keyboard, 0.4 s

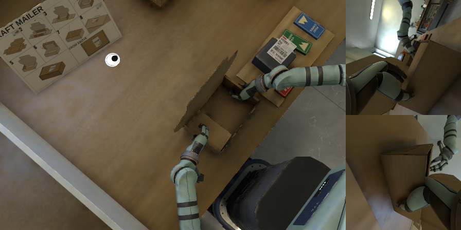R 252 1392 411, -47 74 48, -64 9 -77, 5, tips 9 30 104, 17 48 104, 4 48 104. L 102 1343 226, -2 79 61, -55 50 -67, 32, tips 12 -17 105, 18 -62 105, 3 -61 106. Base. Camera 1422, 0 98 21, 100 0 0

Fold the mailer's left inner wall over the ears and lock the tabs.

R> x5 L> d2 f28 w1 k6 q2 j11 x1
